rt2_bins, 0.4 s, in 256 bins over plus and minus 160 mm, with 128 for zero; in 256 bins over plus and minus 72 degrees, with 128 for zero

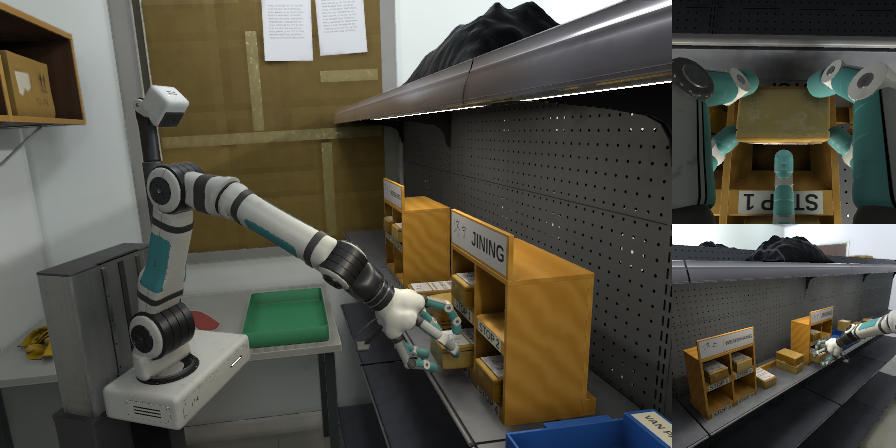R 707 3 60, 64 30 -71, 26 78 57, 73, tips 0 -45 146, 40 -13 146, 28 38 146, -25 34 146, -44 -16 146. Base. Camera 786 -820 479, -31 93 -21, 95 31 -6

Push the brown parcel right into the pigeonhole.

0 125 126 127 128 128 128 108 128 128 128 129 128 128 129 129 128 128 128 128 126 128 128 128 128 128
